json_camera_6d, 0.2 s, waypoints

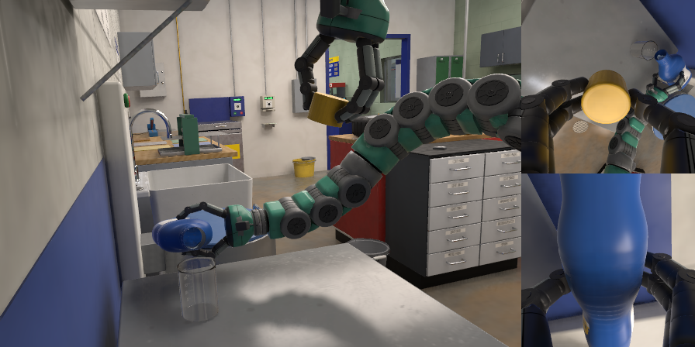R -163 130 857, -97 12 -20, -13 -99 3, 56, tips 0 -38 145, 12 36 147, -12 33 146. L 92 -93 537, -23 93 30, -76 -36 54, 39, tips 0 28 145, 12 -29 146, -12 -29 146. Camera 384, -5 -98 -18
{"right": {"position": [-0.163, 0.130, 0.857], "rotation": [0.193, -0.056, -0.980, -0.130, -0.991, 0.031], "gripper": 0.056, "thumb": [0.000, -0.038, 0.145], "index": [0.012, 0.036, 0.147], "middle": [-0.012, 0.033, 0.146]}, "left": {"position": [0.092, -0.093, 0.537], "rotation": [-0.609, 0.098, -0.787, -0.758, -0.365, 0.541], "gripper": 0.039, "thumb": [0.000, 0.028, 0.145], "index": [0.012, -0.029, 0.146], "middle": [-0.012, -0.029, 0.146]}}

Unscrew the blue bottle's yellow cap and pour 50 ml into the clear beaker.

{"right": {"position": [-0.163, 0.126, 0.856], "rotation": [0.199, -0.028, -0.980, -0.112, -0.994, 0.006], "gripper": 0.041, "thumb": [0.000, -0.001, 0.132], "index": [0.012, 0.007, 0.139], "middle": [-0.012, 0.006, 0.138]}, "left": {"position": [0.092, -0.093, 0.537], "rotation": [-0.609, 0.098, -0.787, -0.758, -0.365, 0.541], "gripper": 0.025, "thumb": [0.000, -0.004, 0.131], "index": [0.012, -0.001, 0.137], "middle": [-0.012, -0.001, 0.136]}}
